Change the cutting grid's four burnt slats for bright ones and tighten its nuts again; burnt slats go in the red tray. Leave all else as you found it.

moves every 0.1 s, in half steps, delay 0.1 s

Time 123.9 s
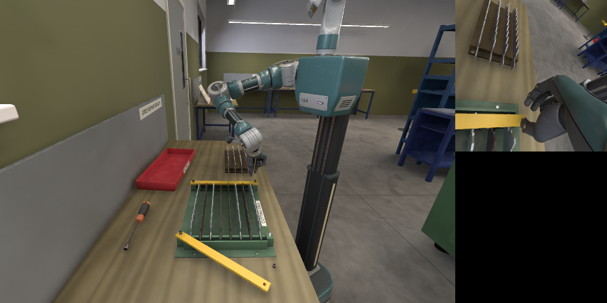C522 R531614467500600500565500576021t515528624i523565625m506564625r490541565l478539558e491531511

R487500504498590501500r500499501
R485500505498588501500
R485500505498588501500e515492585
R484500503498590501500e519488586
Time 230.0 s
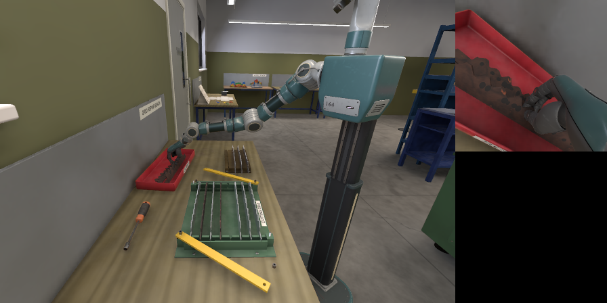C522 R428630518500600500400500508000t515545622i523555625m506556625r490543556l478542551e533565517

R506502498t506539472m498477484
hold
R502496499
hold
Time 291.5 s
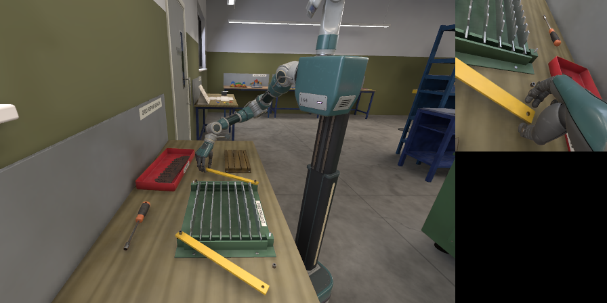C522 R474630505504600498446500416036t515521625i524572626m506572625r490540566l479539559e547560572

hold
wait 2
Rt500507500i500494500m500495500
hold
Rt500506500i500493500m500495500
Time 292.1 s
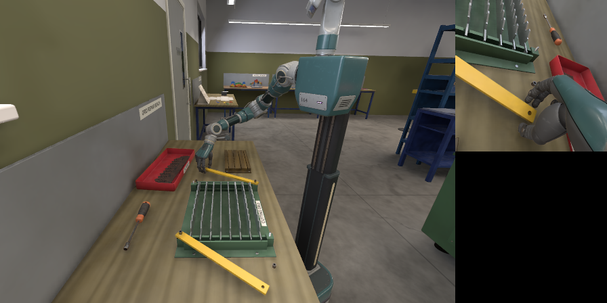C522 R474631505504600498446500416030t515525625i524569626m506570625r490540566l479539559e548560572

Rt500505500i500493500m500495500
Rt500505500i500493500m500495500
Rt500500499i499499499m500495500
Rt500504499i499496499m500499500
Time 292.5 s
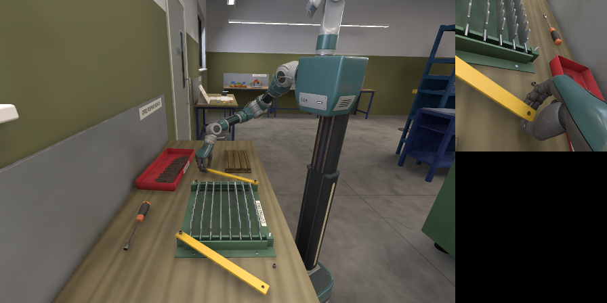C522 R474631505504600498446500416021t515527625i524564626m506564626r490540566l479539559e548560572

Rt501516496i498491498m500496498r500500499l500500499
Rt502527491i498486496m500491496r500500497l500500497
Rt503534486i497482493m499486493
Ri497481493r500500497l501500497
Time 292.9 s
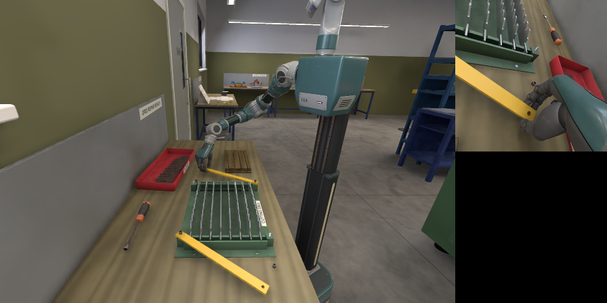C522 R474631505504600498446500416018t515530625i524563626m506563625r490540564l479540557e548560572

R504498499500502500500t503532487r500500497
R504488499501502504500l501501498
R503470495505498509500r500500497l500501498
R494460479507490510500
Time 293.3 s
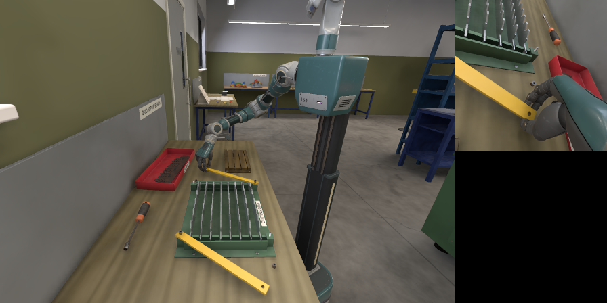C522 R474628505501600499446500416018t515530625i524563626m505563625r490540560l479540554e548559573

R479462452505480511500r500501497l500500498
R471472429505470509500
R469480415504464505500r500501498l500501498
R471486410501464504500
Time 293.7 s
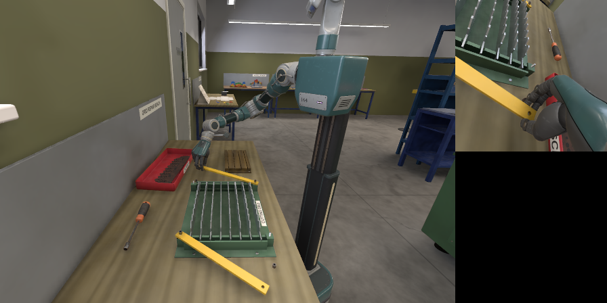C522 R468623492495600502464501407018t515530625i524563626m505563625r490541558l479541552e538561566

R479488408499464502500
R486490410499464502500r500501499
R491492413501464502500
R497494426501470502500
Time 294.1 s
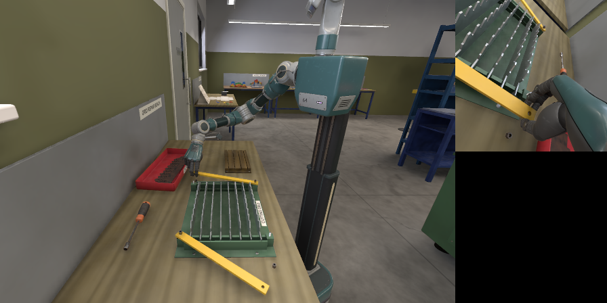C522 R464621473493600501491500400018t515530625i524563626m505563625r490542556l478541551e526566551

R501496446499480502500r499501499
R501496468498488501500
hold
R501496498
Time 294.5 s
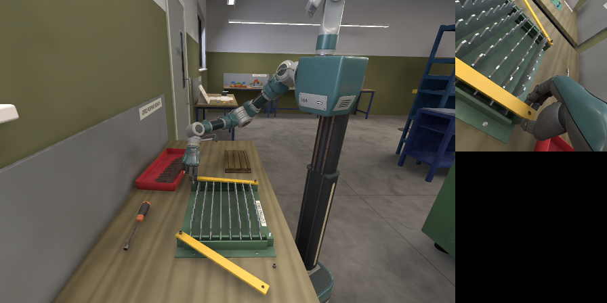C522 R463621465493600500502500400018t515530625i524563626m505563625r490542556l478542551e522567544

R502498499501500502500
hold
hold
hold
